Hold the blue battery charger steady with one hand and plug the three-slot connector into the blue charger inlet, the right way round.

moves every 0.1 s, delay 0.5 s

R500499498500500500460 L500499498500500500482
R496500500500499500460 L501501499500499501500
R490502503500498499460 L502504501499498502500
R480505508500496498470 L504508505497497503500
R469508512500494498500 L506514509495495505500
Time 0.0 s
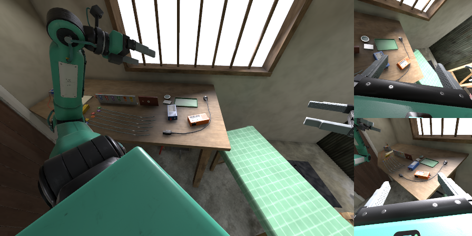C543 R599560320429526566569506572110e639600208 L469537371570547554571459443110e385591335

R460511516499493497500 L508518511494494506500
R456512519499492497500 L509520512494493507500
R454512519500491497500 L509521513494492507500
R454513519500491496500 L509521513494492507500
R454513519499491496500 L509521512494493508500
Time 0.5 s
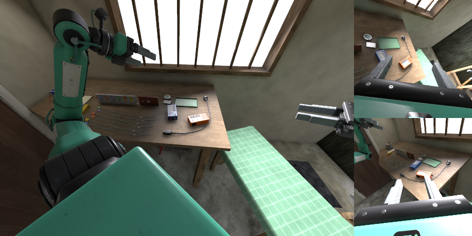C543 R593561323427528562566505575050e638600211 L470540373566551555575460447092e384590335

R454512519499491497500 L509521512493493508500
R454512519499492497500 L509521512493492507500
R454512519500492496500 L509520512494492507500
R454512519500491496500 L509520511494493508500
R454513519499491497500 L509520511494493508500
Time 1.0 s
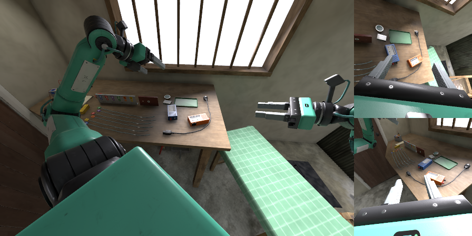C543 R568569334420534550553502585050e632601228 L475552381551566555586465463092e383581337

R455513519499492497500 L509520512493492507500
R455513519500492496500 L509520511493492507500
R454512519500491496500 L509520511494493508500
R454512519499491497500 L509520511494493508500
R455512520499492497500 L509520511493492507500
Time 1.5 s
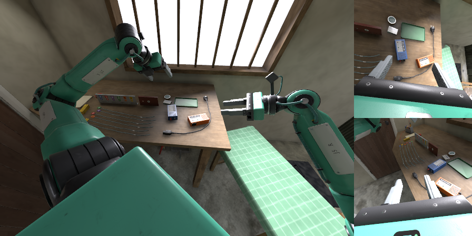C543 R542576345415540534538500593050e621600247 L481564388532579552595475480092e384567341

R455513520500492496500 L509519511493492507500e523471514
R457511518500492496500 L509518510494493507500e525474514
R460510516500493497500 L508517510495494506500
R469508513500494497500 L506512507496495505500
R479505508500496498500 L504508504497497504500
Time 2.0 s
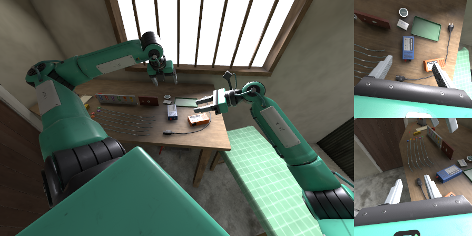C543 R517583356413546519521500598050e604595265 L486576396513589544599487497092e390548346

R489502503 L503503501498498502500
R496500500 L501500499
hold
hold
hold
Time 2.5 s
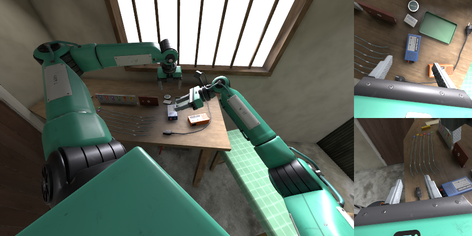C543 R496590365414551506507500600050e583588279 L490586401497594535600499509092e402534352

hold
R501498497 L500498498
L500497497
hold
hold
hold
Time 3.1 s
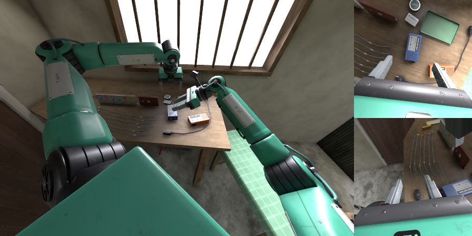C543 R494590366414551506507500600050e580587280 L490587402496594534599501510092e404532354

hold
R500502498e495505501 L500502498e501504501
R500508498e495511501 L500508498e501510501
R500515498e497515501 L500515498e501515500
R500520499e498518501 L500521499e501518500
R500523499e497521501 L500523499e501521501
R500521498e497520501 L500520499e501520501
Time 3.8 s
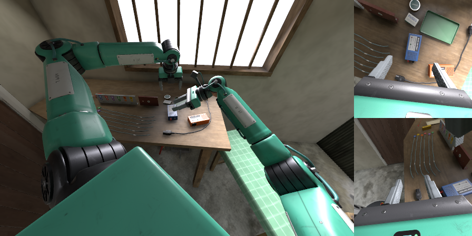C543 R494590365414551506507500600050e580587280 L490586402496594534599500510092e404532353

R500518498e498518501 L500518498e501518500
R500518498e498518501 L500518498e501519500
R501518498e498518502 L500517498e501520501
R501518498e497518501 L500518499e501519501
R500516498e497516502 L500516498e501517500
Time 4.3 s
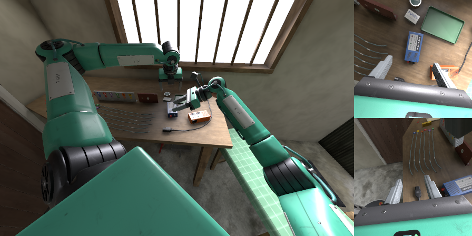C543 R494591365414551506507500600050e580589280 L490588402496594534599501510092e404533354

R499516498e497516502 L500516498e501517500
R500516499e497516502 L500516498e501518500
R500517499e498517502 L500517499e501519500
R500519498e498519501 L500518499e501520500
R500519498e498519501 L500519499e501520501
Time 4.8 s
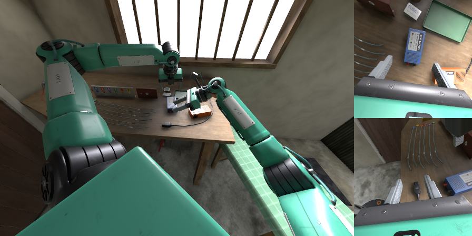C543 R494592365414551506507500600050e580589280 L490588402496594534599500510092e404533354

R500517498e497518501 L500517498e501518501
R500516498e497516501 L500516498e501517500
R500515498e498515502 L500515498e501516500
R501512499e498514502 L500512499e501517500
R501506499e497509503 L501505499e501512500
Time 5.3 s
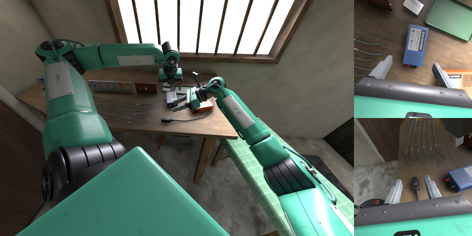C543 R494592365414551506507500600050e580589280 L490588402496594534599500510092e404533354

Le501504500
hold
hold
hold
hold
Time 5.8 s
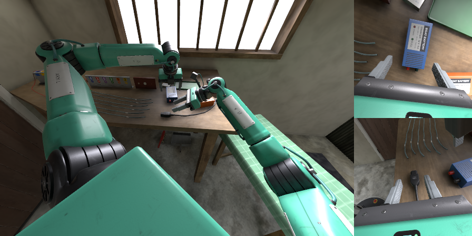C543 R494591365414551506507500600050e580588280 L490587402496594534599500510092e404533354

Re503491502
R499499498e510482502
Re513475503
R500499498500499500500e512472502
Re510470502
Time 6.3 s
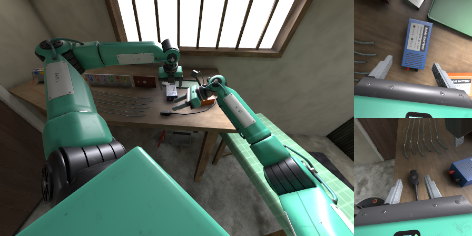C543 R494590365414551506507500600050e580588280 L490586402496594534599500510092e404532354

R500499498e508471502
R500500498e506474501 L500500499
R500504498 L500504502
R498510499 L501509505
R495517499 L502516508501501499500
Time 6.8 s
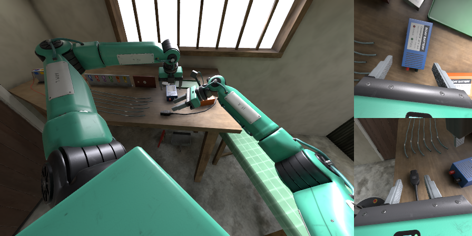C543 R494590365414551505506500600050e585578281 L490586402496594534599501510092e404532354

R492520499500500499500 L502520510
R487518499 L501522509
R484513500 L500521507500500500500
R485509500 L499517505
R488506499 L499513503
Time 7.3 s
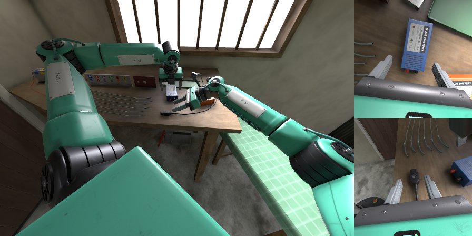C543 R494592365414551505506500600050e589569281 L491588403496594534599500510092e405532354

R493504499 L500507502
R496502499 L500503500
L500501499
hold
hold
